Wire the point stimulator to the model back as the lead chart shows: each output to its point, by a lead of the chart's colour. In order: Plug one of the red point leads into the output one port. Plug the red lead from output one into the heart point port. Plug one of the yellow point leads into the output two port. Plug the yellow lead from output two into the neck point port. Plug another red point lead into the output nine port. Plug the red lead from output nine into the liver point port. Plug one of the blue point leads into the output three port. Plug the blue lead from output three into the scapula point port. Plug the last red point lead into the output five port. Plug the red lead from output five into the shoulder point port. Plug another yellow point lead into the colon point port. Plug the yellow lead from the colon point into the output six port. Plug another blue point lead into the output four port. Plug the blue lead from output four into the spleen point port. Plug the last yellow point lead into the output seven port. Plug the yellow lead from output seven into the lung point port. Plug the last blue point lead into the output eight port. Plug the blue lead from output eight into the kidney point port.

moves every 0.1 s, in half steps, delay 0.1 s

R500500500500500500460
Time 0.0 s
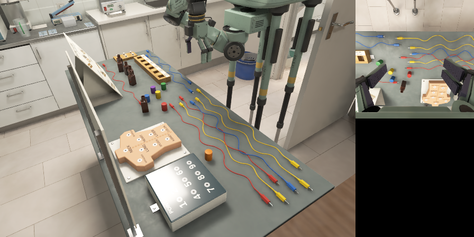C537 R514598483500600500548500412120e492572563

R500500500500518500460
R500500500500544500460
R500500500500574500460e513480511
R500500500500598500460e504496503
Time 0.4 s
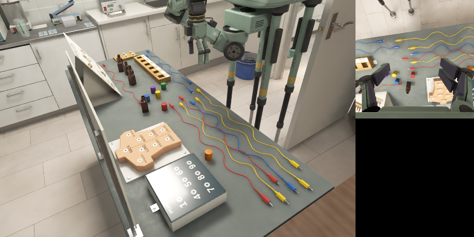C537 R514598483500600500529500404106e493570564

R500500500500610500460e500502500
R500500500500614500460e497504499
R500498500500614500460e501498502
R500500500500616500460e498500501
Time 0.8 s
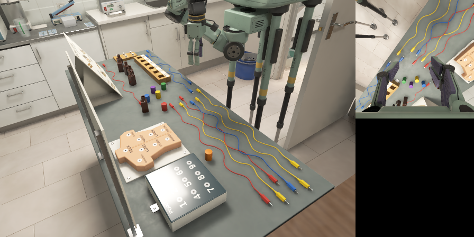C537 R514598483500600500453500412070e494569565

R500500500500614500460e500500500
R500500500500614500464e497502499
R500500500500614500500e496506497
R500500500500616500500e499502498
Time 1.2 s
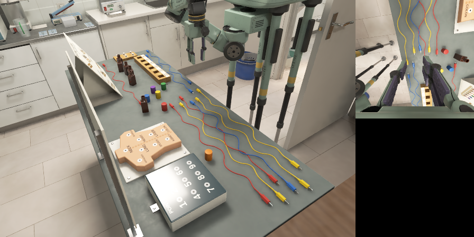C537 R514598483500600500404500474034e494569564

R500502500500614500500e505494504
R500500500500614500500e504496503
R500500500500614500500e500500500
R500500500500616500500e499502498
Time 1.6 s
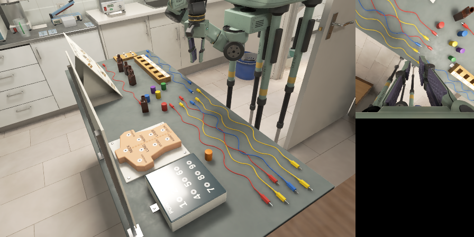C537 R514598483500600500414500552020e494568565

R500500500500608500500e496504497
R500500500500590500500e501500502
R479510500500572500500
R449526502501550502500
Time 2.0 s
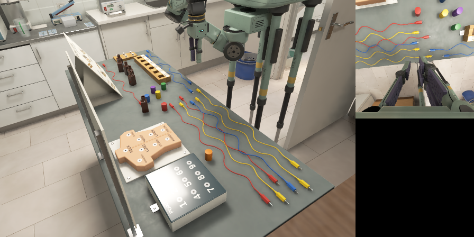C537 R514598483500600500470500595020e494569565

R428536505500536500500
R420540504500536500500
R427536503500538500500e482532512
R429536504501538502500e473544505
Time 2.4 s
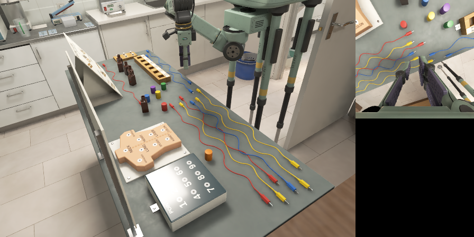C537 R500606483501600501498499600020e494570569

R431536503498536501500e480536506
R433534502498536501500e491520509
R436532503501538502500
R438530504501538502500
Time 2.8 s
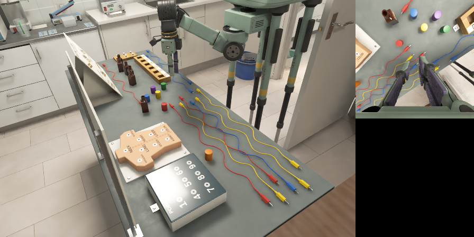C537 R486613484501600500525500597020e490577571

R438532504499538503500
R438532504498538501500
R438532504500536500500
R437532502500536500500
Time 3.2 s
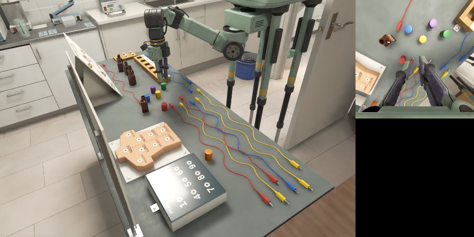C537 R473620485501600500550500587020e489578571

R435534501501538502500
R433534502499538503500
R431536503499536503500
R427536503498536501500
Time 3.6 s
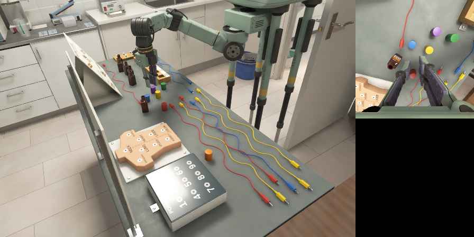C537 R459627485501600500571499570020e488580570

R427534503500534500500
R435526506500528500500
R456516503501518502500
R482508501499508503500
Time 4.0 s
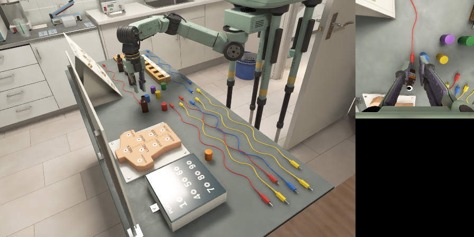C537 R445633486501600500585499553020e486584566

R496506497
R502504499
R502504499
hold
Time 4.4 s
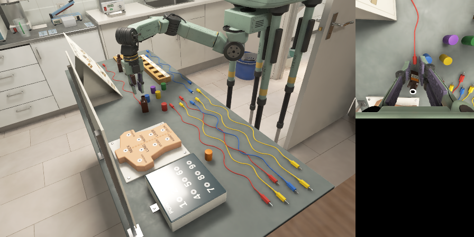C537 R444634486500600500586500551020e485585565

hold
R500504500
R499524498500498500500
R497546499500496500500
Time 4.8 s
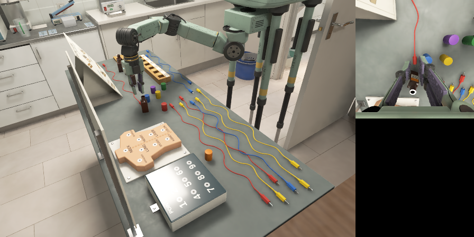C537 R444635486500600500586500551020e485585566

R496560502
R498558501500498500500e489532506
R500544500500498500500
R502532499
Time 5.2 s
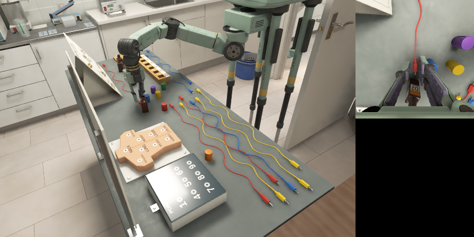C537 R444646486500600500585500553020e484590567

R500522500
R500512500
hold
R500502500
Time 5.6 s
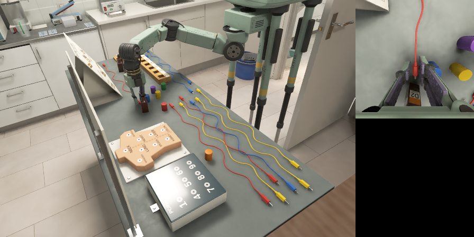C537 R444650486500600500584500553020e483593567

hold
hold
R500502500500500500490
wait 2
R500502500500500500495
hold
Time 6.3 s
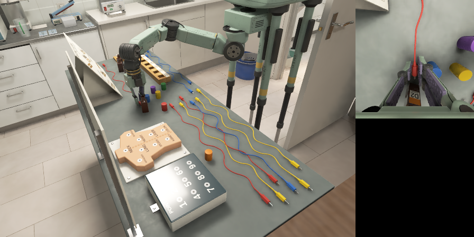C537 R444650486500600500584500554013e483593567

hold
R499484498500498500500
R495456496503496501500
R493422492507490505500
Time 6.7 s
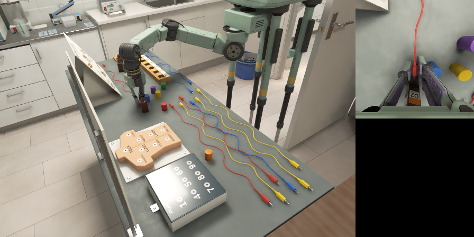C537 R444650486500600500584500554013e483592567

R491400487511480508500
R487388480513474511500
R481388474514472513500
R475406457515472515500
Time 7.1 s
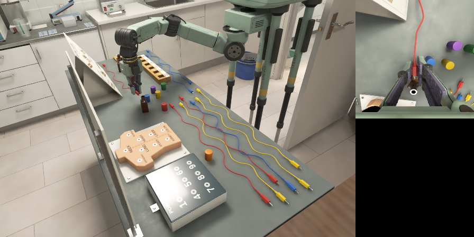C537 R442631484495600506577500564013e486583559

R468436433515472515500
R476464409516470517500
R499486396514470517500
R520492389513468520500
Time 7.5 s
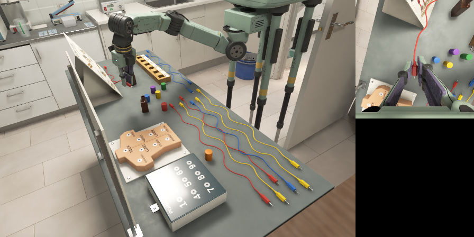C537 R436616471484598514563499578013e489578539

R533494389511466521500
R539496391510466522500
R539496395510466522500
R541496394508466523500
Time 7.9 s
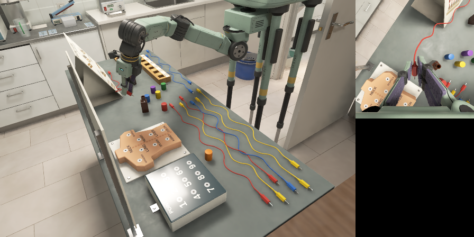C537 R442614449467593517543499590013e496578520

R543496398506466524500
R543496402506466524500
R542494405503468523500
R543494402502468521500
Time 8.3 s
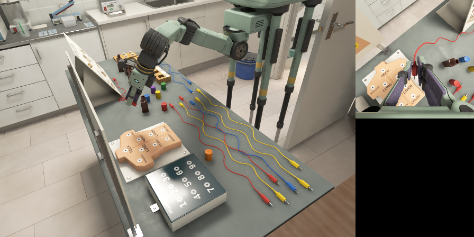C537 R450613428449585512520499598013e503578507

R543496402501466522500
R547498402499466523500e527516461
R546498405499466523500e523522463
R548498404497466524500e526520463
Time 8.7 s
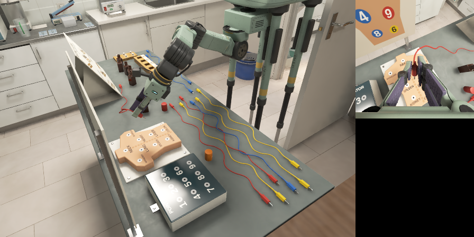C537 R459612408435576499497499600013e511580497

R549496401494466523500
R547496402494466523500
R549496401494466522500
R550498403492466523500
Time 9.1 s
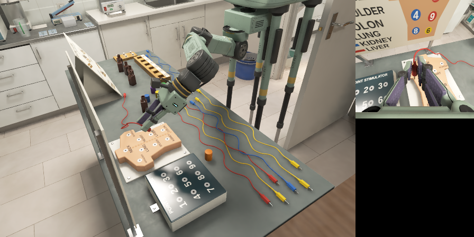C537 R469611388426565481474498597013e517584489

R552498402491466521500
R553500396489466522500
R553500396488468520500
R553510396487468518500
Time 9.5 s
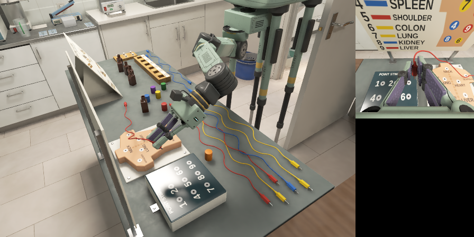C537 R480611367424552461453498588013e525588481

R551522400486470517500
R541546416487472514500
R530568441491478512500
R517574468493484508500
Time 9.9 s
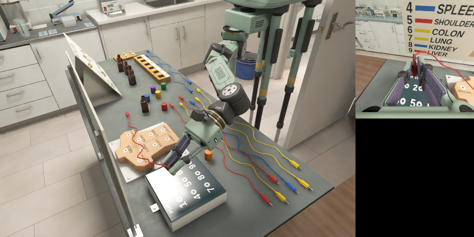C537 R490615347429539441436498577013e535597473

R509562488
R502538499
R500520500
R497510499
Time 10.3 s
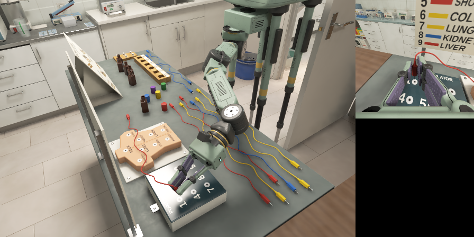C537 R493627343432534436431497572013e533603473

R496504497
R499504498
hold
hold
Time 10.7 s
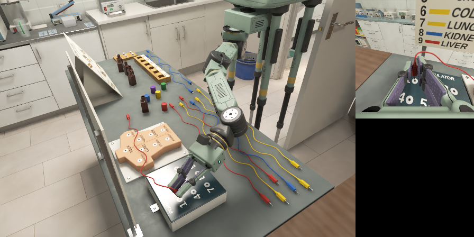C537 R492629343432535436431498572013e533604473

hold
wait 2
R496506502
R494514501
R494518501
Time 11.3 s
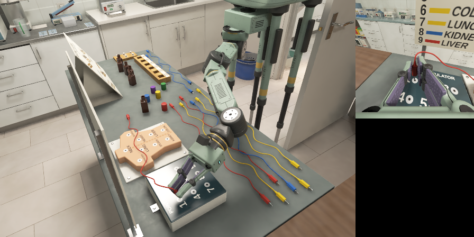C537 R492630343432535435431498572013e533604473

R497516499
R501510502
R505504504
R508502507
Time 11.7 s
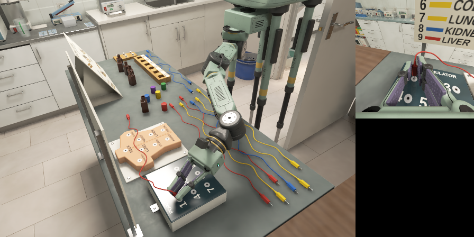C537 R492632343432534435431498572013e532605473

R509500509500500500500
R509502509
R507502508
hold
